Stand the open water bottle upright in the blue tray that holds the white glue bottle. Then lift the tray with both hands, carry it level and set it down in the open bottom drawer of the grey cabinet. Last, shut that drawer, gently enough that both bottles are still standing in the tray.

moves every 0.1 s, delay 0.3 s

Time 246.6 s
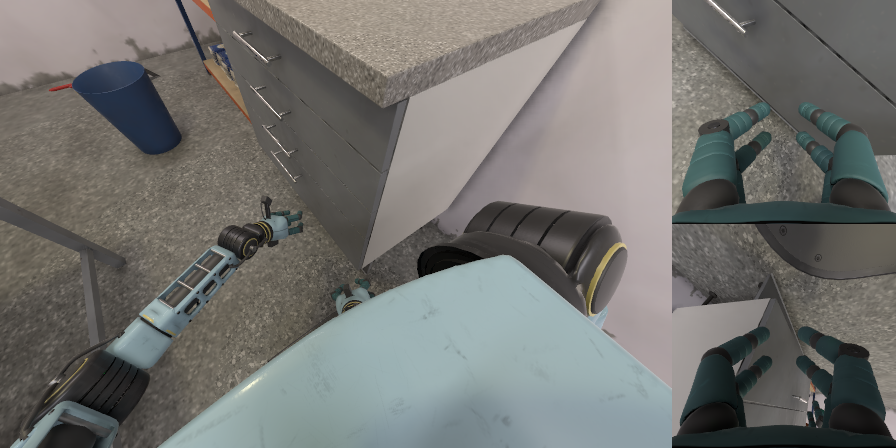C559 R513657290503582557408524471029t519478631i519522631m481522631r481478631e587601254 L468647343539562568592470474029t519523631i519478631m481478631r481522631e418596237

done
